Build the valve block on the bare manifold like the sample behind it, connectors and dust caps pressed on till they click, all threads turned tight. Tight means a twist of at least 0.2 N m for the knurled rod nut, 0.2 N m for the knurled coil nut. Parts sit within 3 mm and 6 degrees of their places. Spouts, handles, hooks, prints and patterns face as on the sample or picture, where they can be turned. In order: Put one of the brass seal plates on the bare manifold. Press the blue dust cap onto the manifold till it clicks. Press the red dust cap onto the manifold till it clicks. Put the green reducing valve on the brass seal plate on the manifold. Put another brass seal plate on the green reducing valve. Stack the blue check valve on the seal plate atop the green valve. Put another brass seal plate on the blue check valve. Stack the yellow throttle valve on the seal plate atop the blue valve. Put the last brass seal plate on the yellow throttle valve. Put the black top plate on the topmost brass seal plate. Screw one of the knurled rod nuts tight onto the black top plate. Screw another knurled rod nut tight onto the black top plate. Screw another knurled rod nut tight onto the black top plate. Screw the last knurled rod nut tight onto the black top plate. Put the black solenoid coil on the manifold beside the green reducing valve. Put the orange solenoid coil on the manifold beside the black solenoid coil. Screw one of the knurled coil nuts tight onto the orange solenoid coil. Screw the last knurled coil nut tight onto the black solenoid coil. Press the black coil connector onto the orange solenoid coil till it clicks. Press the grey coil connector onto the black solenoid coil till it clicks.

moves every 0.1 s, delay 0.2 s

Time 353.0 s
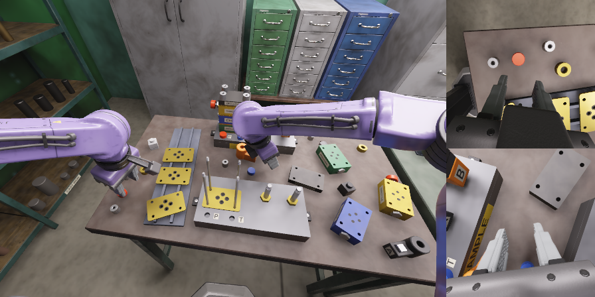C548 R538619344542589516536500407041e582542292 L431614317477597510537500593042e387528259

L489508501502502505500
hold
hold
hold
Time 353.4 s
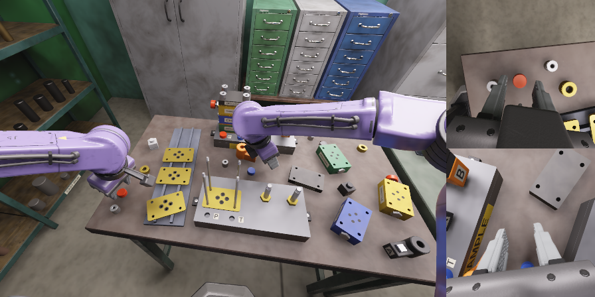C548 R538619344542589516536500407041e582542292 L425619317468594514540500592042e387529260

R494493498500504500500
R487487495500509500500
R479484492500516500500
R473487490500520500500
R470497489500523500500
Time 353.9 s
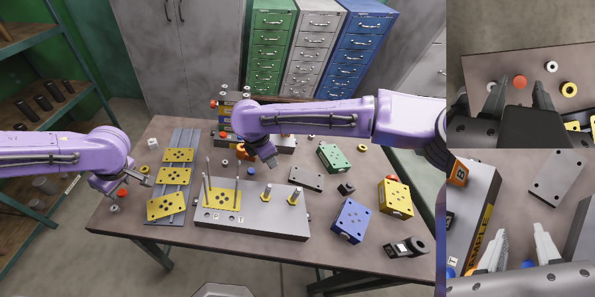C548 R536617343543589515533500406041e580541292 L424619317467593514541500591042e387528260

R470507489500522500500
R475512490500518500500e470505506
R482514493500513500500
R490510496500508500500
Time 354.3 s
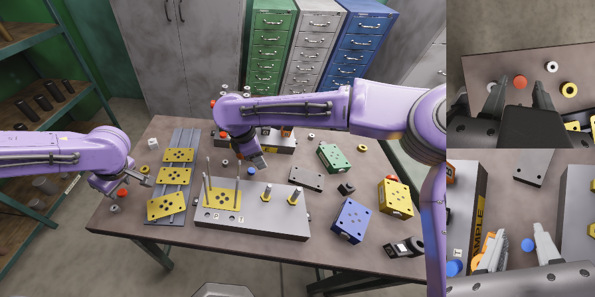C548 R527615340545589505510500400041e568538293 L425619317467593515541500591042e387528260

hold
R499502499
hold
hold
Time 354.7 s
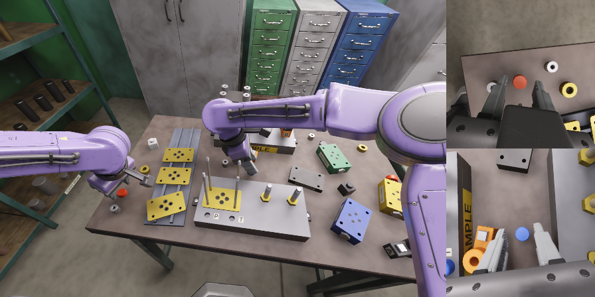C548 R523619338546589499498500400041e562540294 L425619317467593515541500591042e387528260

R500506500
R500513500
R500517500
R500517500
R500512500
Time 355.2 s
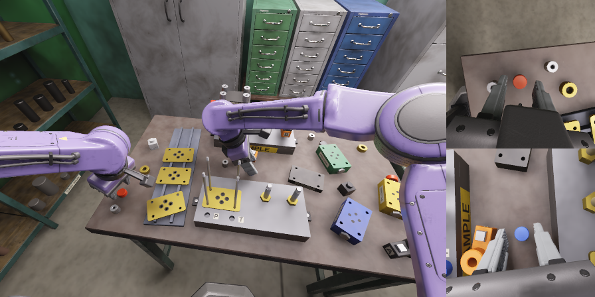C548 R523620338545589499498500400041e562540295 L425619317467593515541500591042e387528260

hold
hold
R500500500500500500460
hold
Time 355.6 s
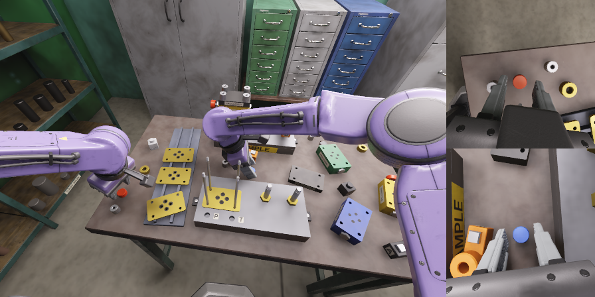C548 R523625338546589499498500400041e562542296 L425619317467593515541500591042e387528260

hold
hold
R500498500
R500489500
R499477499e504490494
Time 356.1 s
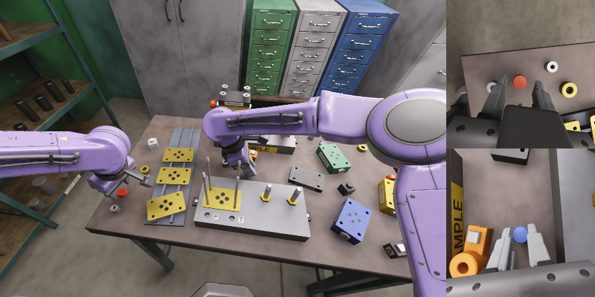C548 R523625338546589499498500400024e562542296 L425619317467593515541500591042e387528260

R499459497500498500500e506481489
R498444494500495500500e507473483
R497434490500491500500e507467478
R495430486500488500500e507466475
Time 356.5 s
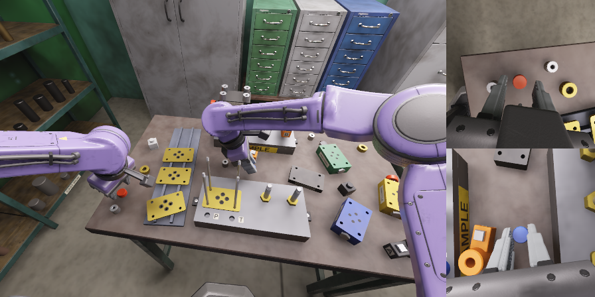C548 R522619338545589499498500400024e562540294 L425619317467593514541500591042e387528260

R494430481500485500500e508467473
R492431478500482499500e508469472
R491435475500479499500e509472472
R490439472499477499500e510475473
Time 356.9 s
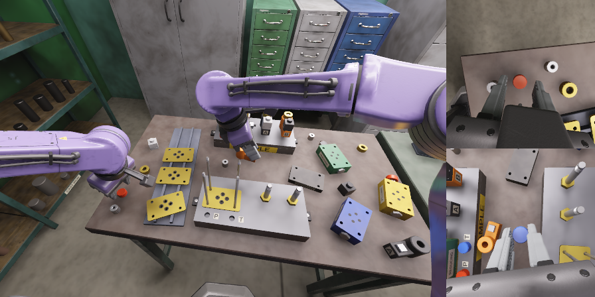C548 R521597334545589505510501401024e565529287 L425619317467593514541500591042e387528260

R489446470499476499500e511479475
R489452470499476500500
R489460470500475500500
R488466470500475500500
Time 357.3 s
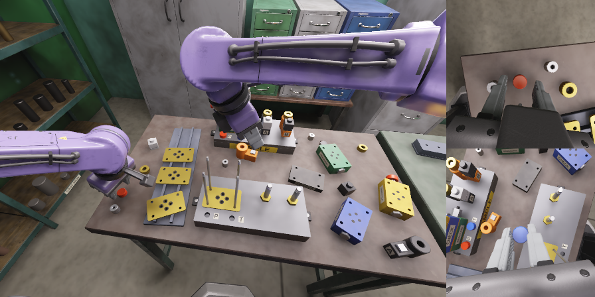C548 R518576325542589516535500406024e569520278 L424619317467593514541500591042e387528260

R488474469500475500500
R487481469500475500500
R488490469500475500500e514501498
R488500470500475500500e514505503
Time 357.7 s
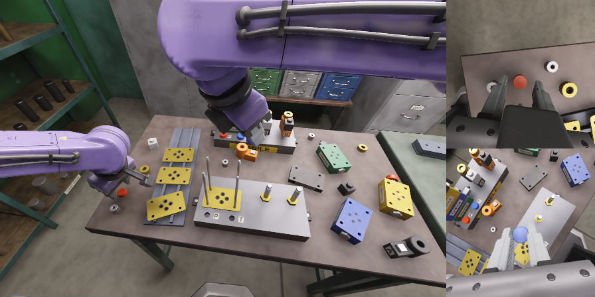C548 R514564315536589527559500420024e573516272 L424619317467593514541500591042e387528260

R488512470499475500500e514510509
R487525470499476500500e512514514
R488541472500477500500e509519521
R489555475500480500500e505524526
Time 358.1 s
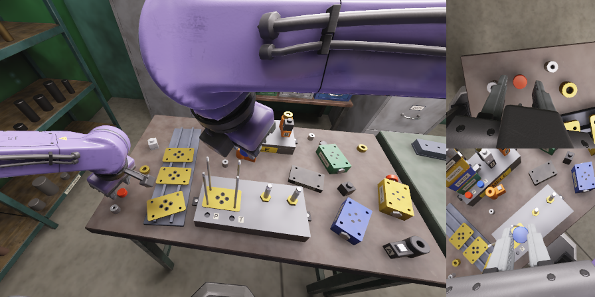C548 R510563305527589537580500439024e578517272 L424619317467593515541500591042e387528260

R492564480500484500500e501527529
R494569485499488500500e496529530
R496571489499492500500e493530530
R497570492499494501500e490531529
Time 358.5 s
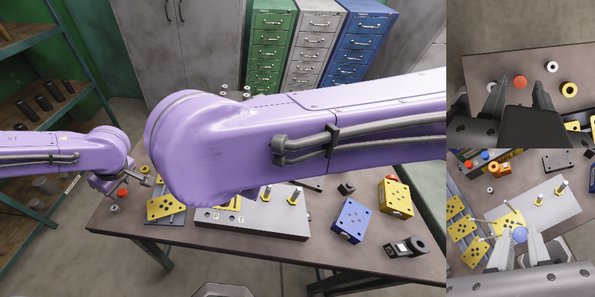C548 R506579297519589542591500460024e580524279 L425619317467593515541500591042e387528260

R498562496e490529525
R499552500500498501500e491526521
R501539505
R501526508
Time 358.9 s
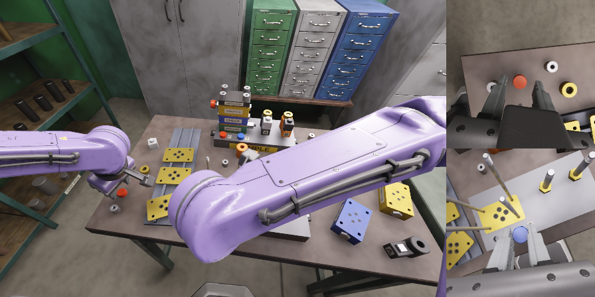C548 R505601294515589543594500467024e577533288 L425619317467593515541500591042e387528260

R501515507
hold
hold
hold
